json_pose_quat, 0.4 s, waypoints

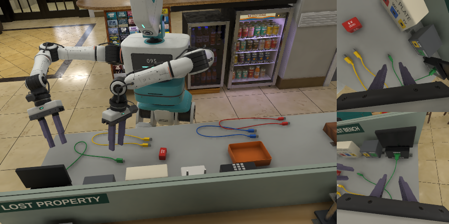R 561 -311 118, 44 36 -82, 27 -93 -27, 44. L 509 -80 89, 24 -13 -96, 92 -30 27, 44. Base. Camera 1158 304 762, -79 -18 -59, -19 98 -5
{"right": {"position": [0.561, -0.311, 0.118], "rotation": [0.167, -0.949, -0.097, -0.249], "gripper": 0.044}, "left": {"position": [0.509, -0.080, 0.089], "rotation": [0.126, 0.803, 0.579, 0.059], "gripper": 0.044}, "base": [0.000, 0.000, 0.000]}

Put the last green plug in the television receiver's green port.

{"right": {"position": [0.458, -0.350, 0.170], "rotation": [0.299, -0.933, -0.070, -0.190]}, "left": {"position": [0.523, -0.054, 0.066], "rotation": [-0.001, 0.704, 0.710, 0.000]}}
